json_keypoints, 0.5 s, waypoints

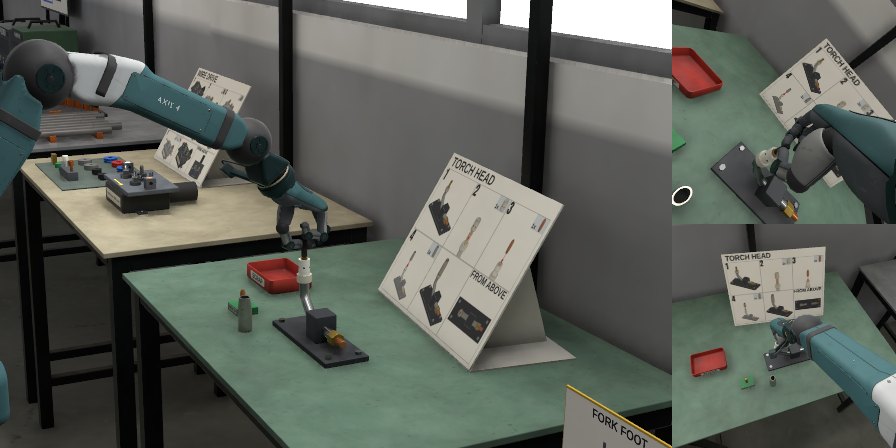R 689 -55 145, 0 0 -100, 99 -11 0, 0, tips 19 39 103, 19 60 107, 6 44 69. Camera -448 -1491 693, 62 74 -26, 77 -64 1
{"arm": {"points": [688.9, -54.9, 264.5, 679.3, -53.8, 144.5, 699.2, -56.0, 144.5], "thumb": [19.1, 38.8, 103.1], "index": [18.6, 60.0, 107.5], "middle": [6.4, 44.5, 69.3]}}

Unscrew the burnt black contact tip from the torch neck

{"arm": {"points": [688.2, -54.7, 264.5, 678.6, -53.6, 144.4, 698.5, -55.8, 144.5], "thumb": [16.0, 46.8, 100.4], "index": [20.5, 50.9, 103.8], "middle": [6.4, 44.5, 68.6]}}
